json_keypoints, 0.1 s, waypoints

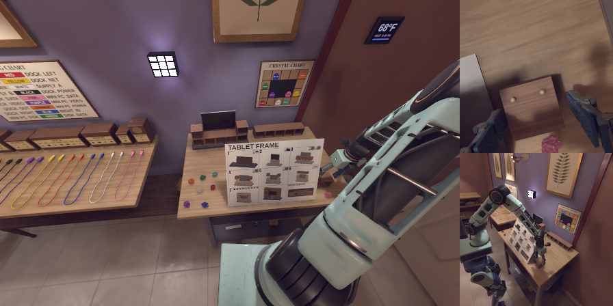R 432 -328 74, 14 1 -99, 7 -100 0, 81. Base. Camera -1 137 705, 67 2 -74, 3 -100 0
{"arm": {"points": [415.5, -329.3, 192.6, 428.8, -277.5, 73.9, 435.8, -378.3, 73.7]}, "base": [0.0, 0.0, 0.000]}

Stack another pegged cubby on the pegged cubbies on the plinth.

{"arm": {"points": [420.0, -327.1, 174.6, 433.7, -275.3, 56.0, 440.8, -376.0, 55.8]}, "base": [0.0, 0.7, 0.000]}
